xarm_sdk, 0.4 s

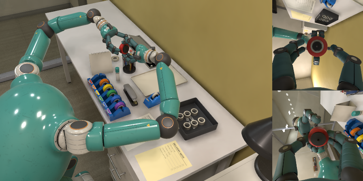R 536 28 295, -11 98 -17, 0 -17 -99, 46, tips 0 -31 145, 12 32 146, -12 32 146. L 535 42 295, 8 -91 -40, 100 9 -3, 70, tips 0 44 145, 12 -43 147, -12 -43 147. Base. Camera -111 -808 985, 48 56 -68, 76 -65 0
right.set_servo_cartesian([535.7, 28.2, 294.8, -99.8, 1.2, 6.4])
right.set_gripper_position(309)
right.move_thumb(0.0, -31.0, 145.0)
right.move_index(11.5, 31.9, 146.4)
right.move_middle(-11.5, 32.1, 146.4)
left.set_servo_cartesian([535.3, 41.9, 294.8, -175.7, 66.5, 99.4])
left.set_gripper_position(473)
left.move_thumb(0.0, 44.4, 144.9)
left.move_index(11.5, -43.1, 146.8)
left.move_middle(-11.5, -42.7, 146.5)
base.move(0.0, 0.0, 0.0)

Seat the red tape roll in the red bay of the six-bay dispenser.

right.set_servo_cartesian([536.5, 28.3, 297.4, -113.0, 1.7, 6.5])
right.set_gripper_position(209)
right.move_thumb(0.0, -8.8, 138.4)
right.move_index(11.5, 14.9, 142.6)
right.move_middle(-11.5, 15.7, 142.7)
left.set_servo_cartesian([535.0, 39.3, 299.2, -178.1, 38.0, 97.7])
left.set_gripper_position(477)
left.move_thumb(0.0, 44.6, 144.9)
left.move_index(11.5, -43.8, 146.7)
left.move_middle(-11.5, -43.1, 146.5)
base.move(-0.2, 0.1, 0.0)
